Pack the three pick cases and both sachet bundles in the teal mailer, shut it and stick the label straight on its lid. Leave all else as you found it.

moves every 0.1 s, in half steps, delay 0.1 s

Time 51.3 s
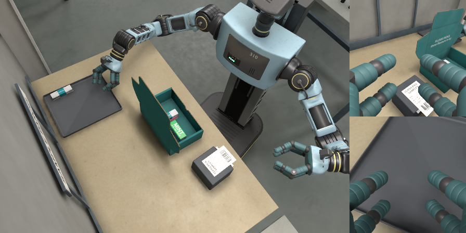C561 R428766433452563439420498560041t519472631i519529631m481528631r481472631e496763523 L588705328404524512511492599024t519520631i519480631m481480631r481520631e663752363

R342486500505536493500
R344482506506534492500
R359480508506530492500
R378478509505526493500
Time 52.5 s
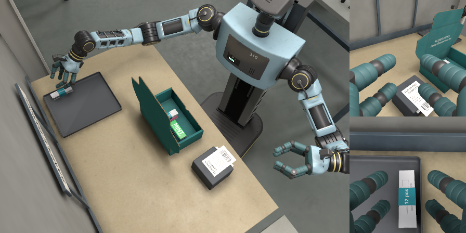C561 R386762433441570459443500582041t519472631i519529631m481528631r481472631e481747493 L588705328404524513511492599024t519520631i519480631m481480631r481520631e663752363

R499530462461500498500
R499534462461500500500
R499534473470500500500
R501534483480502500500
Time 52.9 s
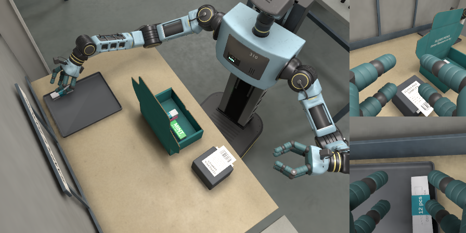C561 R386766428441562448443514581041t519472631i519529631m481528631r481472631e483751492 L588705328404524513511492599024t519520631i519480631m481480631r481520631e663752363

R508528486
R514522482496500500500
R521512477
R526506472
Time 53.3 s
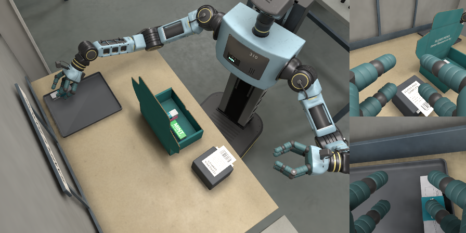C561 R386770425441558443444521580041t519472631i519529631m481528631r481472631e485755492 L588705328404524513511492599024t519520631i519480631m481480631r481520631e663752363

R529506469
R530502467m500501501
R529494469
R524484476502500501500
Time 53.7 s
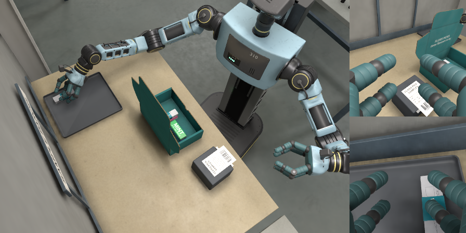C561 R390771420441557443443521580041t519472631i519529631m481528631r481472631e486757491 L588705328404524513511492599024t519520631i519480631m481480631r481520631e663752363

R517466497508500506500
R506452520515500511500
R500450544525500518500
R498458554529500519500e490484537
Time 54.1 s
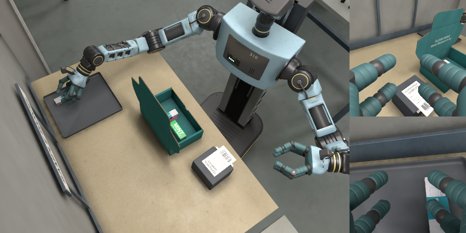C561 R393767418440558445443517580041t519472631i519529631m481529632r481472631e486757492 L588705328404524513511492599024t519520631i519480631m481480631r481520631e663752363

R498474543523500517500
R499486526
R500494511
hold
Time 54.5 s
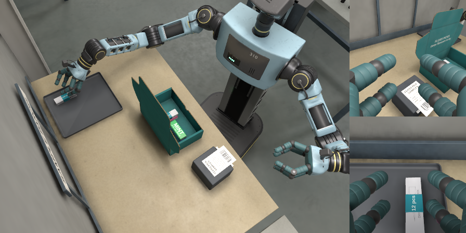C561 R393762425434558452442501582041t519472631i519529631m481529632r481472631e485756497 L588705328404524513511492599024t519520631i519480631m481480631r481520631e663752363

hold
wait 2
R488522497507500490500
R476544494512500483500
R475558493515498480500
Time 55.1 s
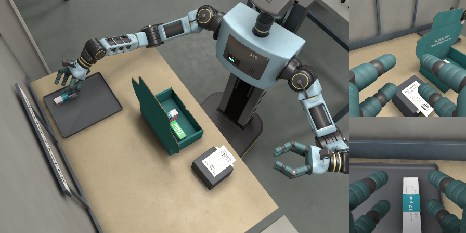C561 R392762425434559453442500582041t519472631i519529631m481529632r481472631e485755496 L588705328404524513511492599024t519520631i519480631m481480631r481520631e663752363

R479560493512498483500
R488554497
R494548499504500495500t500506500i500493500m500493500r500506500
R497536501t500512500i500487500m500487500r500512500
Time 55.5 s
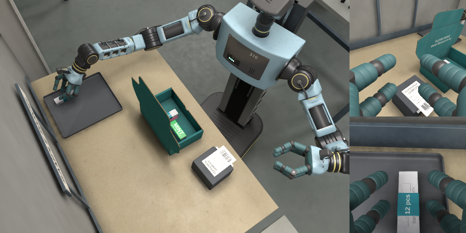C561 R388771424441568457441500581041t519472631i519529631m481529632r481472631e483751489 L588705328404524513511492599024t519520631i519480631m481480631r481520631e663752363

R498520499t500512500i500487500m500487500r500512500
R498510499t500502500i500496499m500496499r500503500
R498504499t500502499i500494498m500493497r500506498
R498504499t500505498i500491496m500488495r500511496
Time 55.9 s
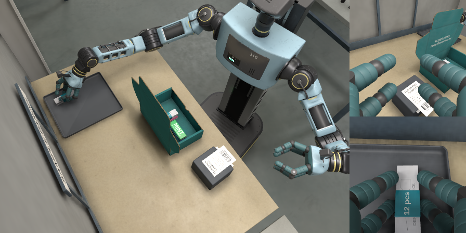C561 R388776424441569458442500581018t519483631i519517631m481520632r481479632e484752488 L588705328404524513511492599024t519520631i519480631m481480631r481520631e663752363

Rt500507497i500490496m500487495r500513495
Rr500512496
Rt500502499m500488496
R502498501
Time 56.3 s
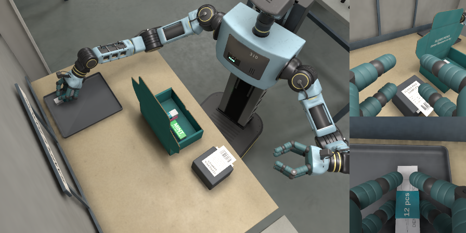C561 R387777424441569458442500581004t519488628i519509627m481518630r481481630e484751487 L588705328404524513511492599024t519520631i519480631m481480631r481520631e663752363

R501490503
R501466503
R503436503500498500500
R513416506501484498500t500499500
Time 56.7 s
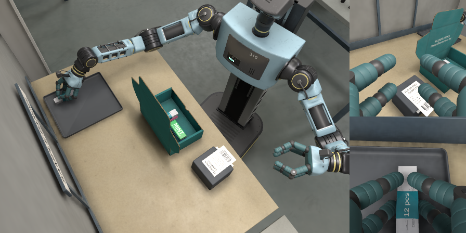C561 R387774424441569458442500581003t519489628i519507627m481517630r481482630e483751487 L588705328404524513511492599024t519520631i519480631m481480631r481520631e663752363

R529410508501470498500
R562424519502456496500
R599444528503450497500
R626464536503450497500e513536600
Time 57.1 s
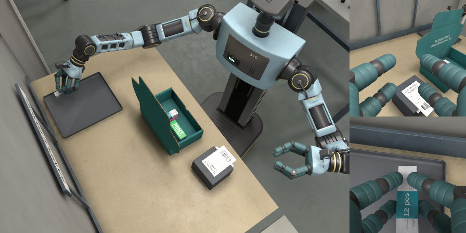C561 R393762425449570450430500571003t519488628i519507627m481517630r481482630e482748490 L588705328404524513511492599024t519520631i519480631m481480631r481520631e663752363

R642474541503452497500e522538608
R647482543503456497500
R650486542503458497500
R651488540503460497500
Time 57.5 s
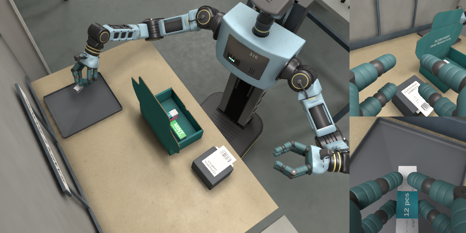C561 R414757431463571440415499552003t519488628i519507627m481517630r481482630e485754506 L588705328404524513511492599024t519520631i519480631m481480631r481520631e663752363

R650488538502460495500
R651488534502460495500
R651486530502460495500
R651486521503460497500
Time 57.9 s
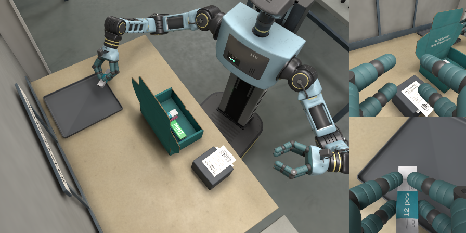C561 R437755436476572435406500534003t519488628i519507627m481517630r481482630e491758519 L588705328404524513511492599024t519520631i519480631m481480631r481520631e663752363

R652486512503460497500
R651486499502458496500
R649486485502458496500
R646486466499456497500
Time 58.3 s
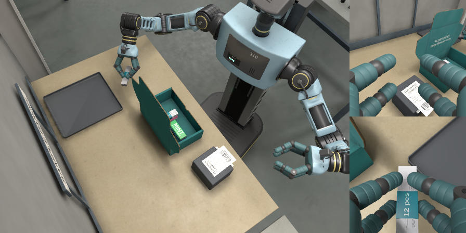C561 R461753438491573432401500514003t519488628i519507627m481517630r481482630e496762524 L588705328404524513511492599024t519520631i519480631m481480631r481520631e663752363

R642486451499456497500
R634488435499456497500
R625490420498456499500
R615494404498458499500e462490422
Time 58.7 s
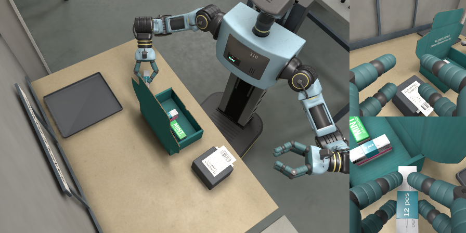C561 R483751430506573432400500491003t519488628i519507627m481517630r481482630e495763522 L588705328404524513511492599024t519520631i519480631m481480631r481520631e663752363

R606498394498458499500e466496400
R598502386498460499500e475502379
R593504379498460499500
R586508374499460502500
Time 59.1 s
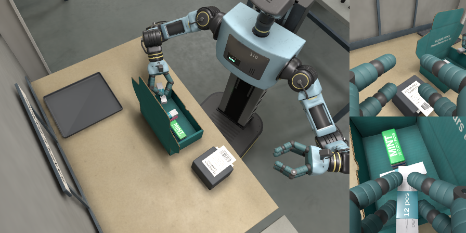C561 R499751413521573435405500469003t519488628i519507627m481517630r481482630e489762508 L588705328404524512511492599024t519520631i519480631m481480631r481520631e663752363

R579510371499462502500
R568510381499466502500
R554510397498470499500
R537506431498480499500
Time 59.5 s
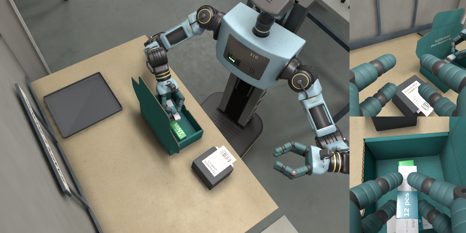C561 R511753394533574441413500451003t519488628i519507627m481517630r481482630e489761487 L588705328404524513511492599024t519520631i519480631m481480631r481520631e663752363

hold
hold
hold
hold
